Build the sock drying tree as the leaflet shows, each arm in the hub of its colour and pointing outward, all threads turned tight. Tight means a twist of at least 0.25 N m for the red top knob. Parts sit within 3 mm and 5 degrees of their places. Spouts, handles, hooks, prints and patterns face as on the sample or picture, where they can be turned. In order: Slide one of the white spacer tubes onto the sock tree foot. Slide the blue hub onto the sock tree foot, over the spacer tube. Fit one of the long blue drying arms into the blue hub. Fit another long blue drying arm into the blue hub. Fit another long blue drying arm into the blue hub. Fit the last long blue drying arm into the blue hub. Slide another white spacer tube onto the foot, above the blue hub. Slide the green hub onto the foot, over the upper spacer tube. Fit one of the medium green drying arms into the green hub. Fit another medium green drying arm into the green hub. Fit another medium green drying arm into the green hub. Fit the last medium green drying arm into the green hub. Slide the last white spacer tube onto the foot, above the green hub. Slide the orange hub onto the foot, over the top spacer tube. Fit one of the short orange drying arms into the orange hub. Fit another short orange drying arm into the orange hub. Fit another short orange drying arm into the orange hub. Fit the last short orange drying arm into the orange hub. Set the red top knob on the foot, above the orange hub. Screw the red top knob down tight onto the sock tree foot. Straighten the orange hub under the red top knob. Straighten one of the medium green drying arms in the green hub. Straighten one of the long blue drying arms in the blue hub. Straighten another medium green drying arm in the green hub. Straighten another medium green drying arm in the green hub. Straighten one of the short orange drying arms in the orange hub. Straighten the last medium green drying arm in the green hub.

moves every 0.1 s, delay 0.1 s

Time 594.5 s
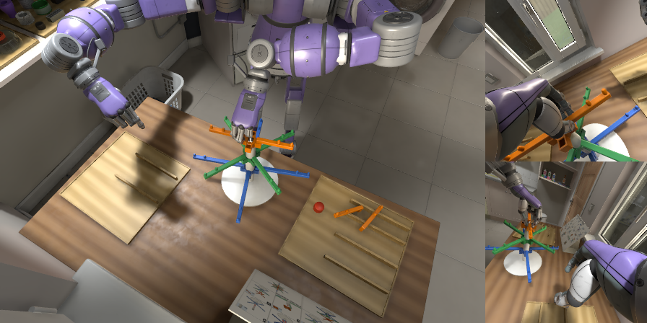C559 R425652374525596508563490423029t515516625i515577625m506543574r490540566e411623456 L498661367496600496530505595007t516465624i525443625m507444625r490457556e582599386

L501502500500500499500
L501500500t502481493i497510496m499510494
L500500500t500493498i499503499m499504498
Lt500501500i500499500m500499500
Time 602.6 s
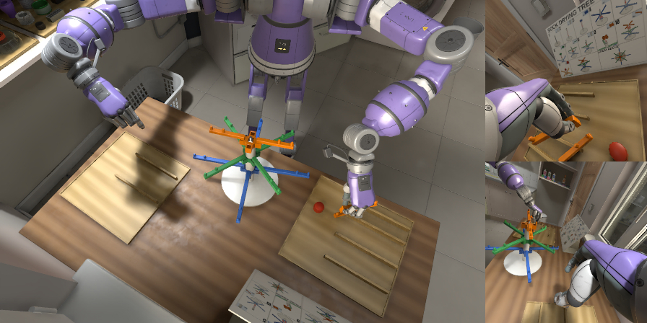C559 R425651374525596508563490423029t515516625i515577625m506543574r490540566e411623456 L574694327501600497488503599007t515466624i524444626m507443625r490458556e625614396

L451467517501534501500
L450467518500535501500e491479498
L450467519500535500500e485477496
L450467520500535500500e482479495
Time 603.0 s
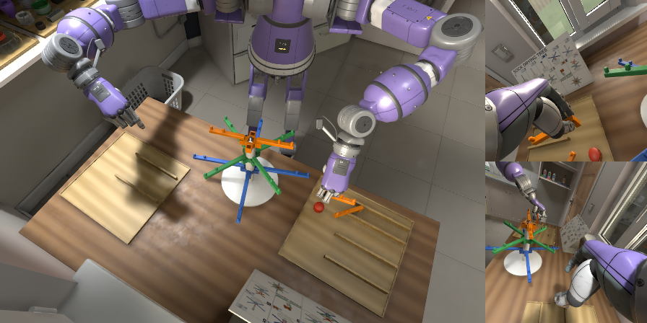C559 R425652374525596508563490423029t515516625i515577625m506543574r490540566e411623456 L554681334498600497536503593007t515466624i524444626m507443625r490458556e623607396

L451467519501534500500
L450468520501535501500
L451469520500535501500
L453472521500535500500
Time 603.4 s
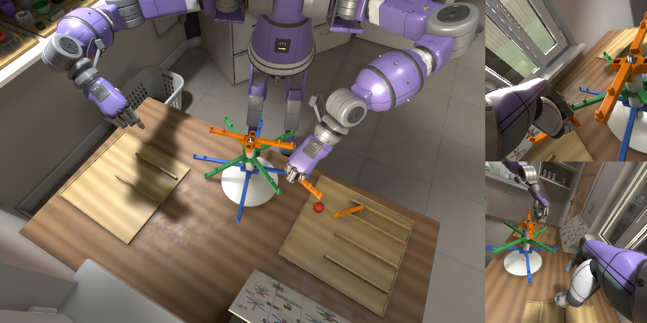C559 R425652374525596508563490423029t515516625i515577625m506543574r490540566e411623456 L530666342497600499580503560007t515466624i524444626m507443625r490458556e613600392

L456474521500535500500
L458476521500535501500
L462480521500533501500e465510489
L467485521500530500500e465506492
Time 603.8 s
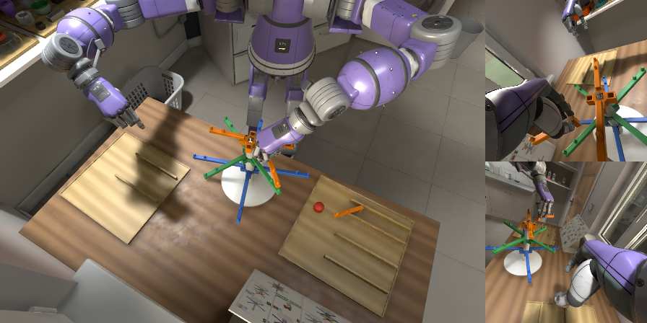C559 R425652374525596508563490423029t515516625i515577625m506543574r490540566e411623456 L514656349497600500598503521007t515466624i524444626m507443625r490458556e604604388

L476493518500523500500e473505495
L485499515500516500500
L494504510500508500500
L499505507500503500500
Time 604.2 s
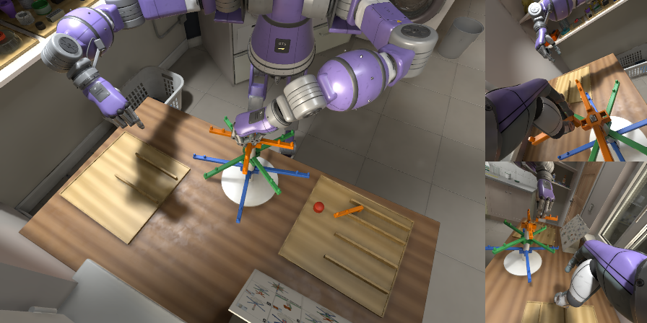C559 R425652374525596508563490423029t515516625i515577625m506543574r490540566e411623456 L503653357497600501599503486007t515466624i524444626m507443625r490458556e593607385

hold
hold
hold
L500501499
L500502499500500501500
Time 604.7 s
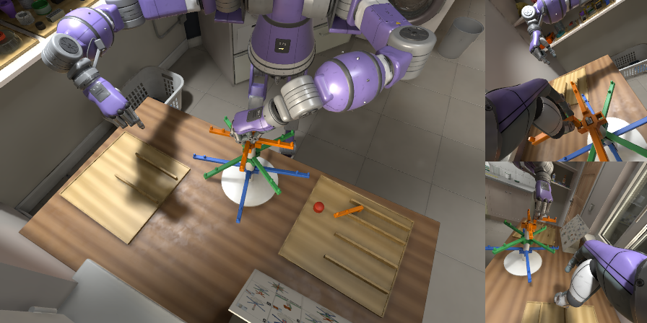C559 R425652374525596508563490423029t515516625i515577625m506543574r490540566e411623456 L503654358497600501599503485007t515466624i524444626m507443625r490458556e593607385

L500505499
L500507500
L500508500499500500500
L500509500
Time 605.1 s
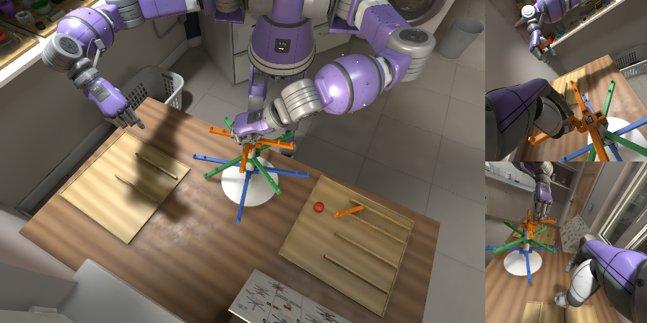C559 R425652374525596508563490423029t515516625i515577625m506543574r490540566e411623456 L503656358496600501599504485007t515466624i524444626m507443625r490458556e593608385

L500510500
L500512501
L501514501500500500500
L501516502499499500500
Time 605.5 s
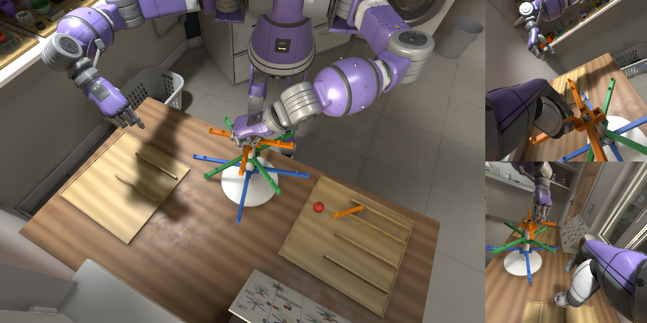C559 R425652374525596508563490423029t515516625i515577625m506543574r490540566e411623456 L503658358495600500599505485007t515466624i524445625m507443625r490458556e594610385

L501517502499499500500
L501516502499499500500
L501514502
L501512502
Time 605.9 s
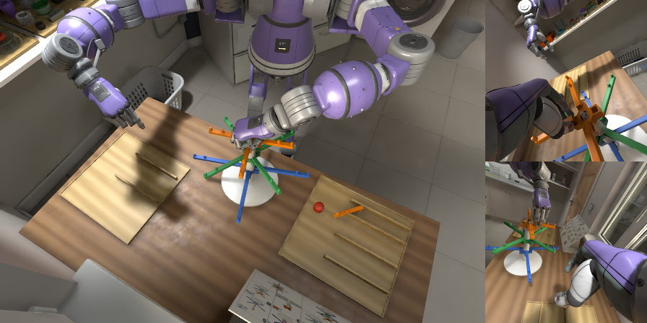C559 R425652374525596508563490423029t515516625i515577625m506543574r490540566e411623456 L503662358494600498599505486007t515466624i524445625m507443625r490458556e595611385

L501512501500500499500t503475490r500499500
hold
hold
L501508501500501499500
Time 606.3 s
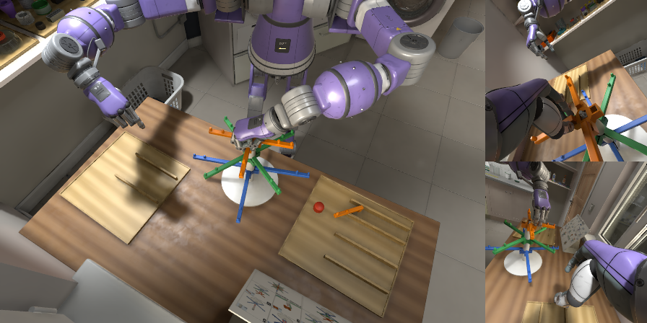C559 R425652374525596508563490423029t515516625i515577625m506543574r490540566e411623456 L503662358494600498599506487007t514466624i524445625m507443625r490457556e595612385

L501504501500502499500e499498500
L501500501499502499500
L500497501498502500500
L500495501
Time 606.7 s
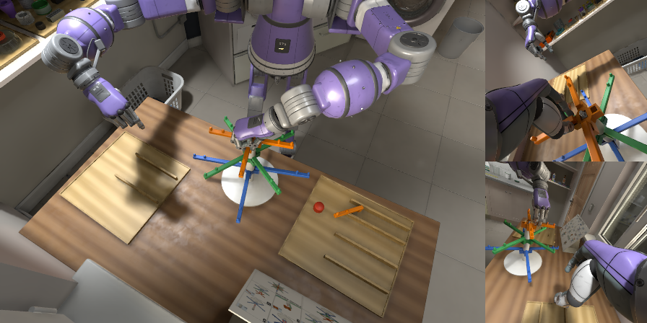C559 R425652374525596508563490423029t515516625i515577625m506543574r490540566e411623456 L503661358495600497599505485007t514466624i524445625m507443625r490457556e595610385

L500495501498501501500
L500496500
L500498500499500500500
hold
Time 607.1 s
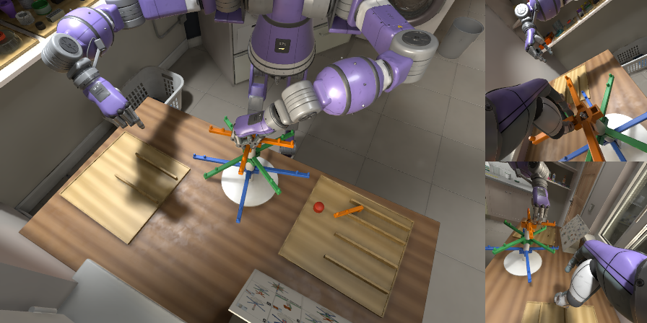C559 R425651374525596508563490423029t515516625i515577625m506543574r490540566e411623456 L503660358494600495598505484007t515466624i524445625m507443625r490457556e596610385

hold
hold
L500500500499500501500
L500499501498500501500
hold
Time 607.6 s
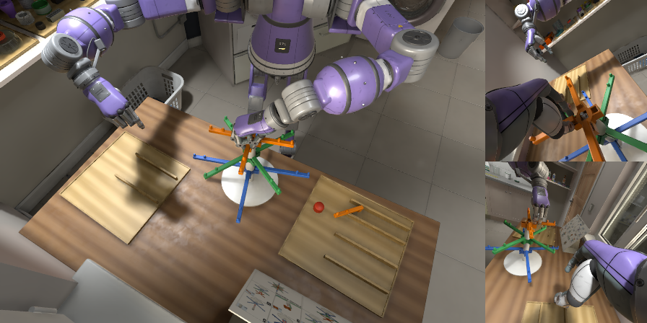C559 R425652374525596508563490423029t515516625i515577625m506543574r490540566e411623457 L503660358493600494598505484007t515466624i524445625m507443625r490457556e596609385

L500499500499500500500
hold
hold
L500499500499500500500
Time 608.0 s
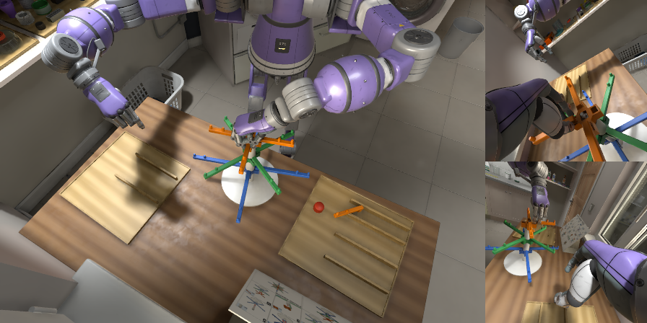C559 R425652374525596508563490423029t515516625i515577625m506543574r490540566e411623456 L503659359493599492599505484007t515466624i524445625m507443625r490457556e597609385

L500498501498500501500
hold
L501499500499500500500
hold
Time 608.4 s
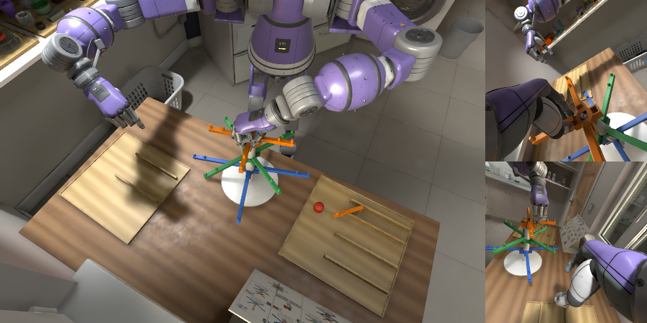C559 R425652374525596508563490423029t515516625i515577625m506543574r490540566e411623456 L503659359493599490598506484007t515466624i524445625m507443625r490457556e597609385

L500500500
L500501500501500500500
L499505498506500498500
L499509496510500497500t501481493i498511496m499509495
L498508497508500498500t500493498i499504499m500503499
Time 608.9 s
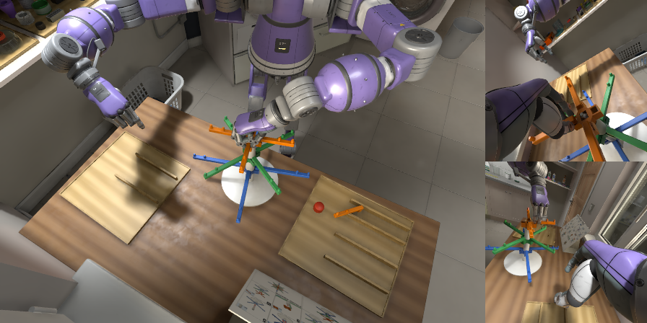C559 R425651374525596508563490423029t515516625i515577625m506543574r490540566e411623456 L503660358495600495599505484007t515466624i524445625m507443625r490457556e595611385

Lt500501500i500499500m500499500
L500501500t500501500m500499500
Lt500501500i500498500m500498500
Lt500502500i500498500m500498500
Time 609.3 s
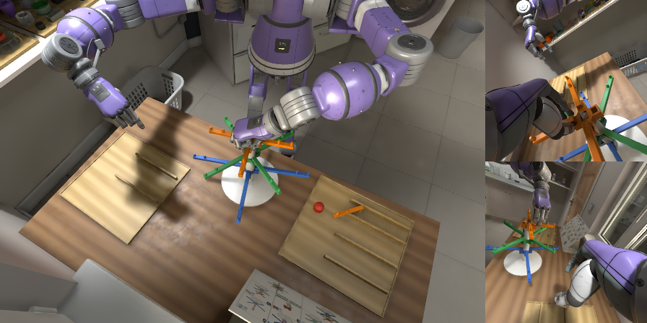C559 R425652374525596508563490423029t515516625i515577625m506543574r490540566e411623456 L503661358495600500599505484011t515468624i524443626m507442626r490457556e594612384

Lt500505500i500492500m500493500r500501501
Lt500507500i500492500m500493500r500501505
Lt501504500r500503507
Lt501500500r500502507
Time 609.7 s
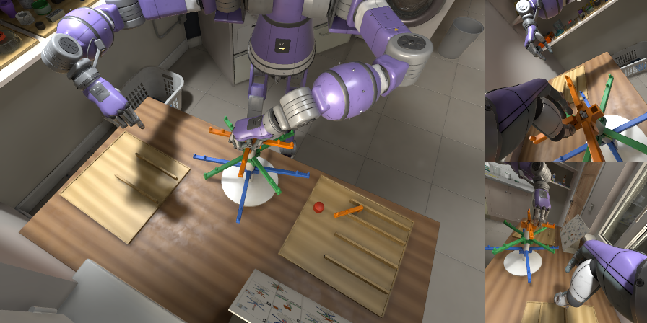C559 R425652374525596508563490423029t515516625i515577625m506543574r490540566e411623456 L503662358495600500599505484021t514472624i524437626m507436626r490458557e594612384

L500499500r500501505
L500496498t500499500r500500503
L500493497
L503490493501498500500m500500499
